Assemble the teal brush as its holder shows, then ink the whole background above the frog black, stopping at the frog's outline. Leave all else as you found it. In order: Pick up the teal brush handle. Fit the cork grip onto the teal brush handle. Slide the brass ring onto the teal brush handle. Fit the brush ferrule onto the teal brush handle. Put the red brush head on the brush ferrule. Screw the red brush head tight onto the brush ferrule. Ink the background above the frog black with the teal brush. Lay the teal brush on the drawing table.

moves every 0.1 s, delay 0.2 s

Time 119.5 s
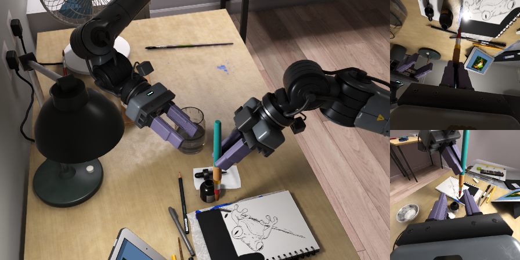C546 R498663402573533440443483420040e491606493 L512658384434573485522500402013e630632357

L492494522
L497500515
L499501508
hold
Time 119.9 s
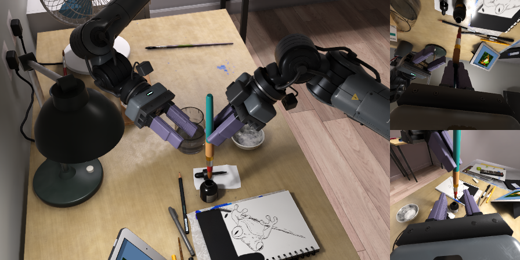C546 R497663402573533440443483420040e491606493 L508653393433573485522500402013e604624342

hold
L500499500
hold
hold
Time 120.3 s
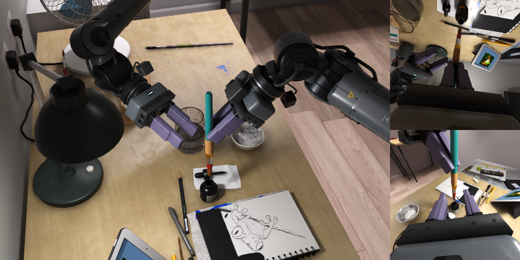C546 R498663402573533440443483420040e491606493 L508653394434573485522500402013e604624342

hold
L499505500
L499511500
L500516500
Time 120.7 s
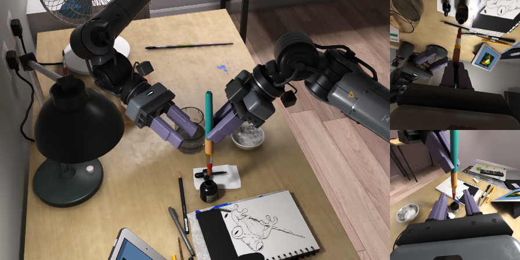C546 R498663402573533440443483420040e491606493 L508653394434573485522500402013e605624343

L500517499
L500517500
L500517500
L500516500
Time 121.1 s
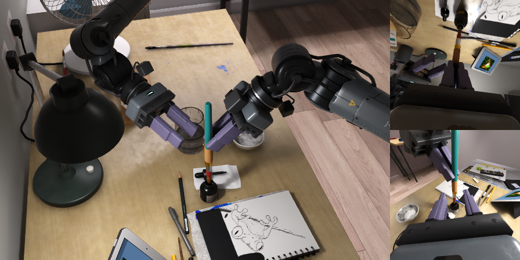C546 R498663402573533440443483420040e491606493 L508661394434574485522500402013e611628347

L501515500
L500510500
L500505500
L500501500
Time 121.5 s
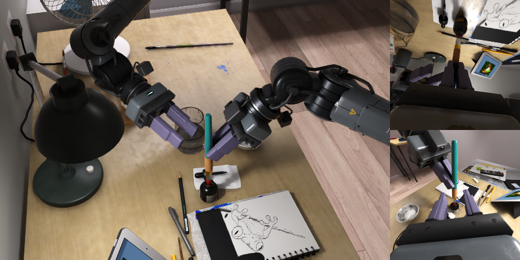C546 R498663402573533440443483420040e491606493 L508667394434573485522500402013e614630350

L500499500
L500493500
L500486500
L500478499
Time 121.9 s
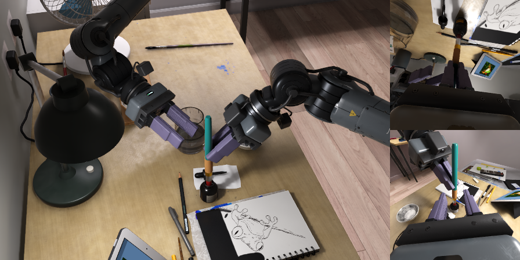C546 R498663402573533440443483420040e491606493 L508666394434573486521500402013e614630349

L500474498
L503477491
L507484483
L511497475e547507514
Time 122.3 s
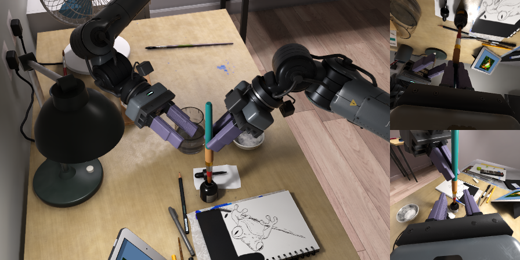C546 R497663402573533440443483420040e491606493 L509656393434573485522500402013e611627346

L513508470e557506521
L514515468e554503524
L514519467e544499520
L512519472e530496511
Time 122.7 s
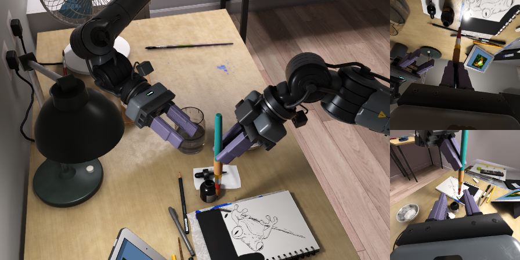C546 R498663402573533440443483420040e491606493 L514658381434574486522500402013e633630354

L508514481
L504510490
L501509496
L500508499
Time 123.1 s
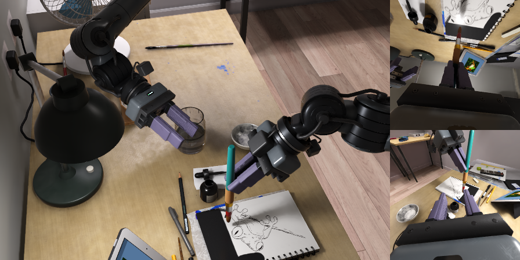C546 R498663402573533440443483420040e491606493 L518665372434573486521500402013e642628357

L500507500
L500505500
hold
hold
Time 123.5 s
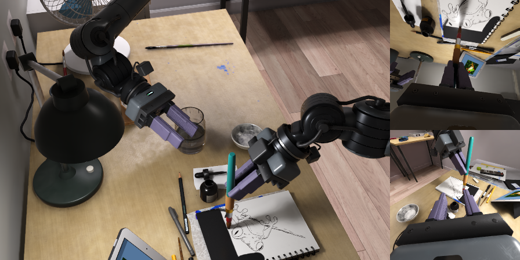C546 R498663402573533440443483420040e491606493 L518668371433573485522500402013e642628357

L500502504
L500502508
L498502514
L495502518
